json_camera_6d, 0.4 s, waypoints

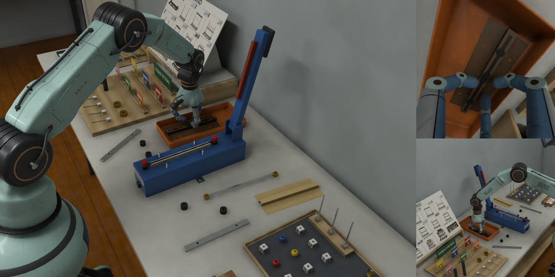R -64 -62 1425, -2 78 63, -43 -57 70, 30, tips 0 -23 133, 20 11 132, -20 12 132. Base. Camera 863, 0 -78 -62
{"arm": {"position": [-0.064, -0.062, 1.425], "rotation": [-0.905, 0.256, -0.341, -0.426, -0.575, 0.699], "gripper": 0.030, "thumb": [0.000, -0.023, 0.133], "index": [0.020, 0.011, 0.132], "middle": [-0.020, 0.012, 0.132]}, "base": [0.000, 0.000, 0.000]}

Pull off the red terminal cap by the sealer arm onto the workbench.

{"arm": {"position": [-0.049, -0.102, 1.354], "rotation": [-1.000, -0.015, -0.006, 0.004, -0.629, 0.778], "gripper": 0.027, "thumb": [0.000, -0.021, 0.132], "index": [0.017, 0.010, 0.132], "middle": [-0.017, 0.010, 0.131]}, "base": [0.000, 0.000, 0.000]}
